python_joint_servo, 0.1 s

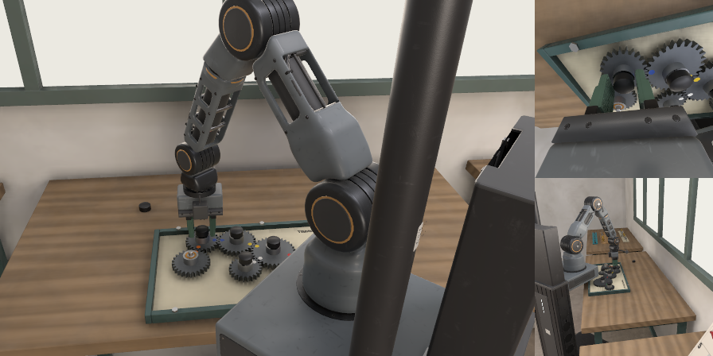R joints 7 34 121 0 24 40, 436 -49 61, 0 0 -100, -73 -68 0, 35. Torso joints 579. Base. Camera -186 577 710, 50 -70 -51, -81 -59 2
arm.servo_j([0.128, 0.602, 2.114, -0.003, 0.422, 0.692])
arm.gripper.move(0.035)
torso.move(0.579)
base.move(0.000, 0.000, 0.000)

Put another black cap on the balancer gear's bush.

arm.servo_j([0.128, 0.603, 2.113, -0.001, 0.422, 0.690])
arm.gripper.move(0.042)
